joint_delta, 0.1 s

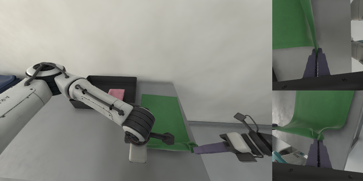R joints 68 95 -92 128 113 -51 14, 290 -249 105, 2 60 -80, 5 -80 -60, 3. L joints 88 13 -99 126 78 -85 26, 278 11 110, 8 0 -100, -100 -4 -8, 4. Torso joints 396. Base. Head 6 43. Camera 152 8 570, 73 7 -68, 10 -100 0

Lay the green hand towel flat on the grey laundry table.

R476502480501490518484497 L474496481506482513513501 B500500500 E501500
